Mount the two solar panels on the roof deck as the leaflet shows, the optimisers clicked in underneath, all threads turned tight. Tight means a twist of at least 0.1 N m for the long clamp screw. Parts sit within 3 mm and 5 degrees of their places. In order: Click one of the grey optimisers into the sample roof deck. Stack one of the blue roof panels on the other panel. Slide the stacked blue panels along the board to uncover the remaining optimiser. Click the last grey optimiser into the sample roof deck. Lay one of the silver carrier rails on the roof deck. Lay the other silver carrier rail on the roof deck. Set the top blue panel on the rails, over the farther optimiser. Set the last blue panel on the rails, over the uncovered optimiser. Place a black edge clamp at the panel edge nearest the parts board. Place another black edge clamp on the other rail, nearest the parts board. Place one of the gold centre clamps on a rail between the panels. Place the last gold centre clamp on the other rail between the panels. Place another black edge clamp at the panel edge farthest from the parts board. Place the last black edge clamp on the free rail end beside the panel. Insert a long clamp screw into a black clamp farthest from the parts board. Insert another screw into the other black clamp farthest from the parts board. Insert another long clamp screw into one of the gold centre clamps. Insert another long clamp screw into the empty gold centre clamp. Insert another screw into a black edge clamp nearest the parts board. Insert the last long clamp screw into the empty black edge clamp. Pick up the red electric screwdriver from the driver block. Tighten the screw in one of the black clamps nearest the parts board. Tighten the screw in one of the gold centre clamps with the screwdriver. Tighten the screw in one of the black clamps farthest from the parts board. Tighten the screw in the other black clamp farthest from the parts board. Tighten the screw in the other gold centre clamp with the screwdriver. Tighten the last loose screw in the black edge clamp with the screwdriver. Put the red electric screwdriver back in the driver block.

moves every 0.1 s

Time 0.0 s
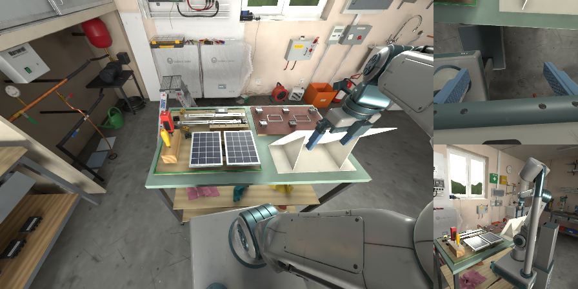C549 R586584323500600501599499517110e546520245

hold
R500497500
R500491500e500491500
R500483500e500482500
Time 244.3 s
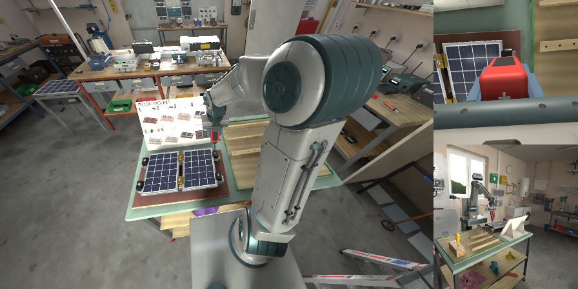C549 R496622373496597522599500517042e529518292

R500507500
hold
hold
R500508500
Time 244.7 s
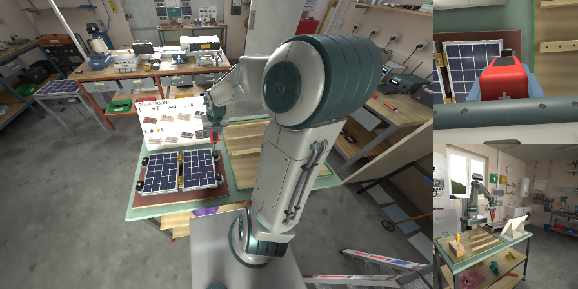C549 R496622373496597522598500519042e529518293

hold
hold
hold
R501505500499500500500
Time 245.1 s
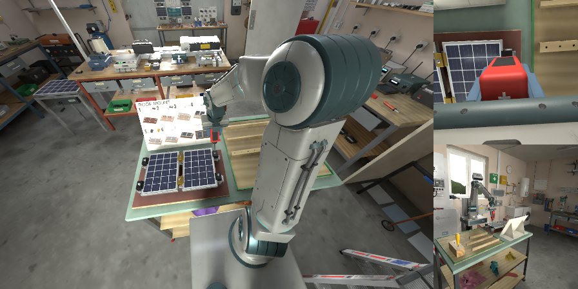C549 R496622373496597522598500519042e529518293

R501501500499497500500
R501493499
R498485499500498500500
R486484497
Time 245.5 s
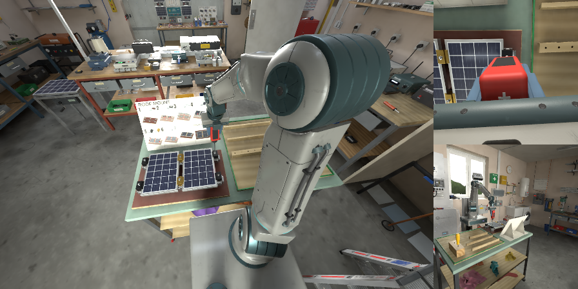C549 R496619373495598521598500522042e529518290

R472489496500501500500
R457495495
R446497493500502500500e491504516
R441499491501502500500e488506521
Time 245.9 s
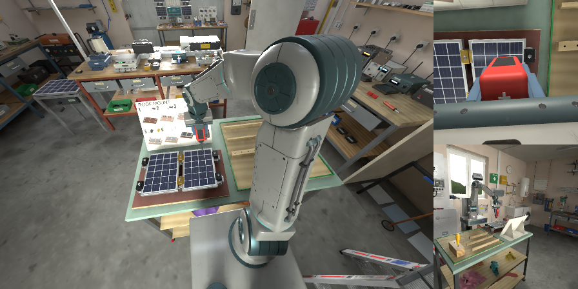C549 R479616371496598521598500520042e526519294

R440499492501502500500e484508522
R445499492
R452499493500501501500
R465499495500501501500
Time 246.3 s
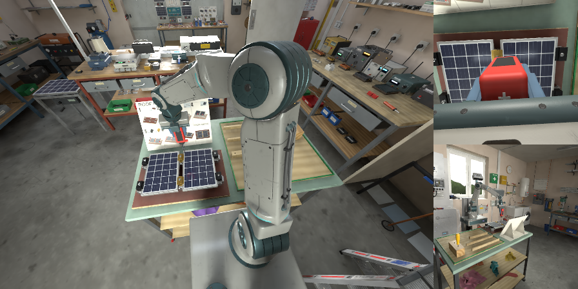C549 R454616367496598522598500518042e519522302

R476499497500501500500
R488499499
hold
R501499499
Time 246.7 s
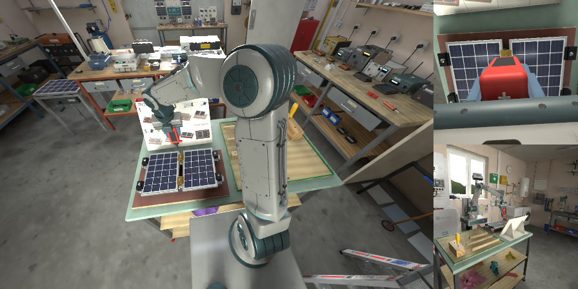C549 R449616366496598522599500517042e516524305

hold
hold
hold
R501500500
R500502500501500500500
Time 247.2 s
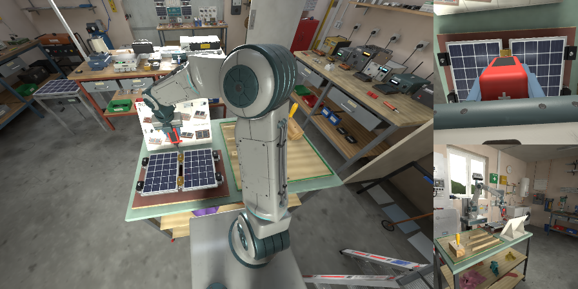C549 R449616366496597522599500517042e516523305

R499504500
R499505499
R500505499
R500505500
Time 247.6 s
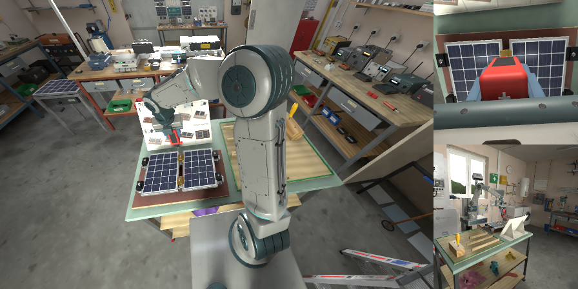C549 R449619366496597523599500517042e515524305

R500504500
R500504500
R500505499
R500505499
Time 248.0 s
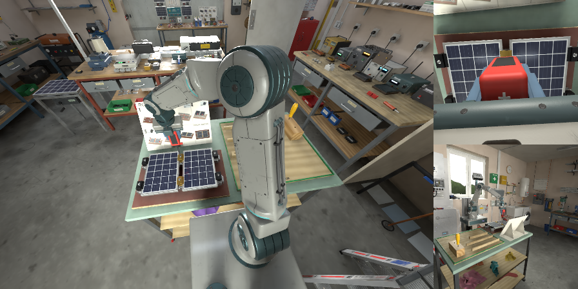C549 R449620366496597523599500517042e514524306

R500507500
hold
R501508501
hold
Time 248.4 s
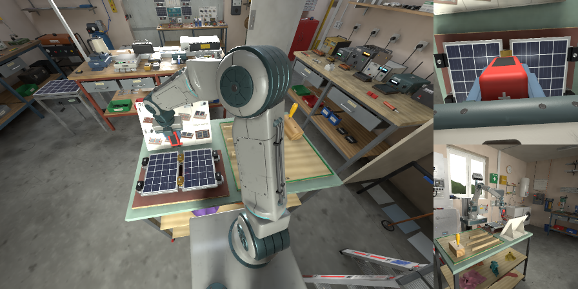C549 R449621366496597523599500517042e514524307

hold
hold
R500508500
hold
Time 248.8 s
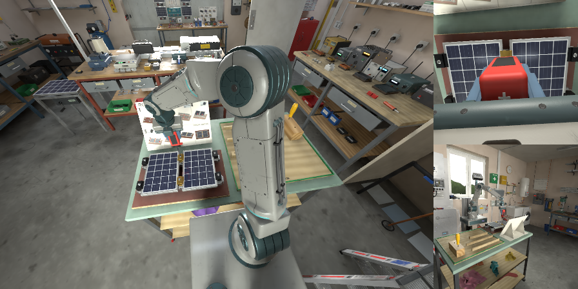C549 R449621366496597523599500517042e514524307

hold
R501508501
R501508501
hold
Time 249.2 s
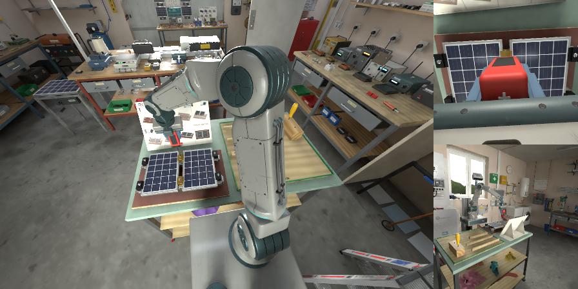C549 R449621366496597523599500517042e514524307

hold
hold
R501508500
hold
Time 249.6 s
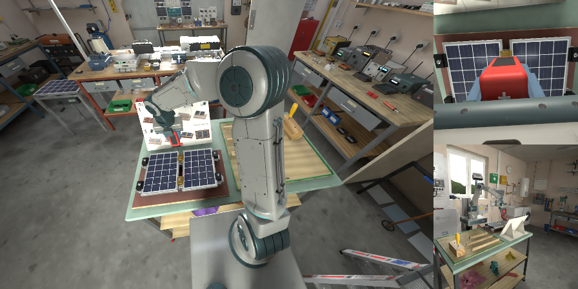C549 R449621366496597523599500517042e514524307

hold
hold
R501508501
hold
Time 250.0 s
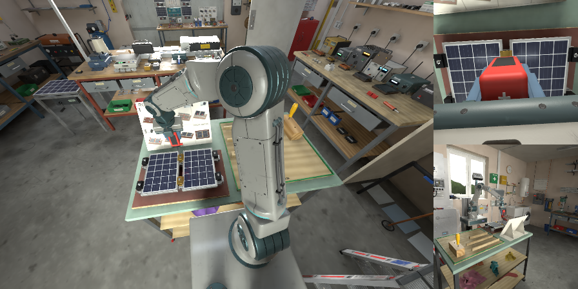C549 R449621366496597523599500517042e514524307

hold
hold
hold
hold
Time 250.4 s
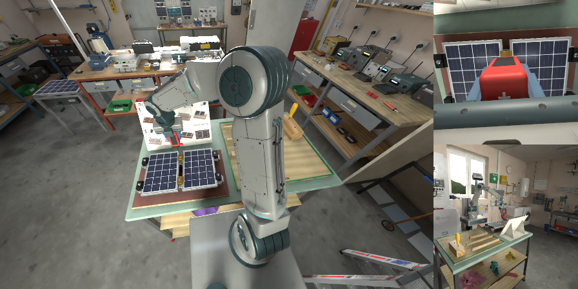C549 R449622366496597523599500517042e514524307

hold
R501507500
R501508500
hold
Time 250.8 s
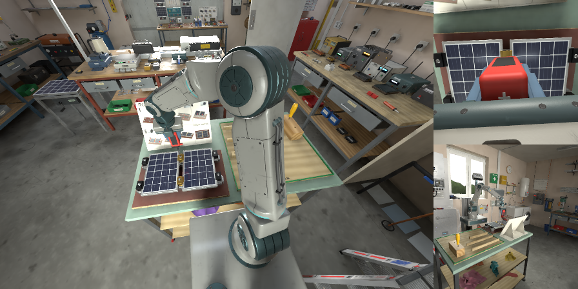C549 R449622366496597523598500519042e514525307

hold
hold
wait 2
R501509501
hold
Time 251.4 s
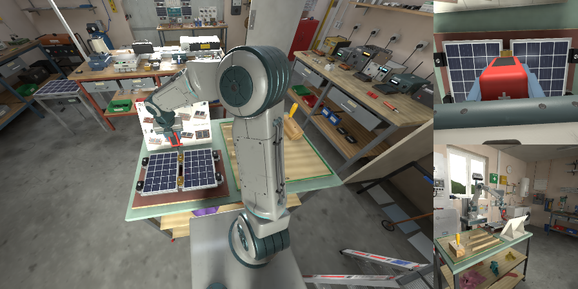C549 R449622366496597523598500519042e514525307

hold
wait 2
R501506501500500500500
R501502501500498500500
R501494501499497500500
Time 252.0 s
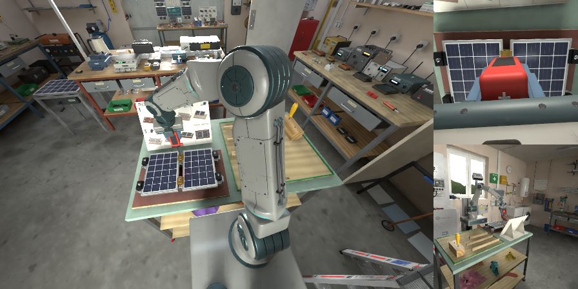C549 R449621366495597523598500521042e515524306

R498486500
R487484498
R473489496501501500500
R457495494
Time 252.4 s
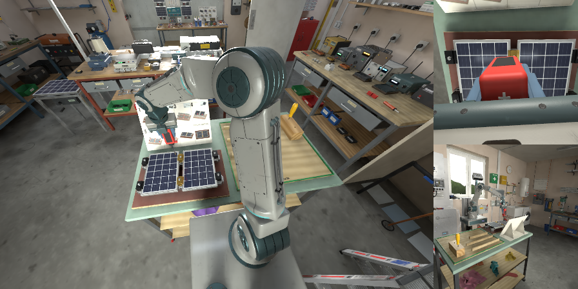C549 R441617365496597523598500521042e513525307

R446498493500502500500
R440498491500502500500
R439499491500502500500e461524518
R444499492
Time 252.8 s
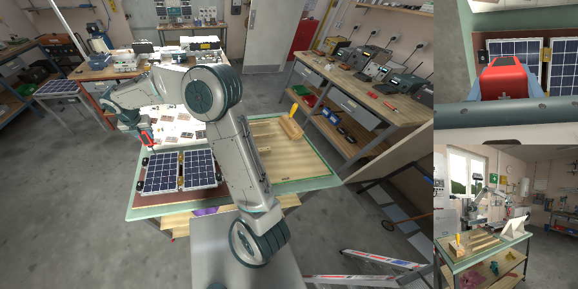C549 R416616362497597522598499518042e498533314

R452499494500501501500
R464498495500501501500
R476499496501501500500
R489499498
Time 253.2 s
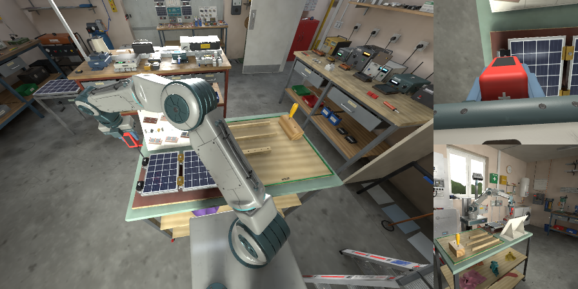C549 R403616360497597522599499517042e486541316

hold
hold
hold
hold
R500500500
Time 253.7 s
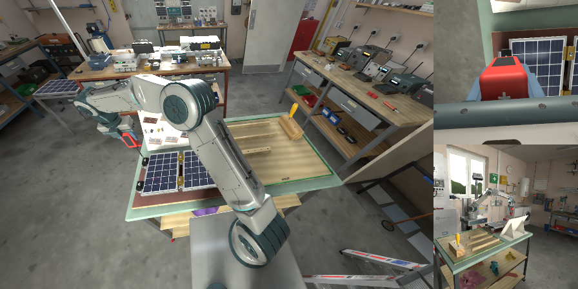C549 R402616360497597523599499517042e485542316

R500502500
R500504500499500501500
R500505500
R501505500
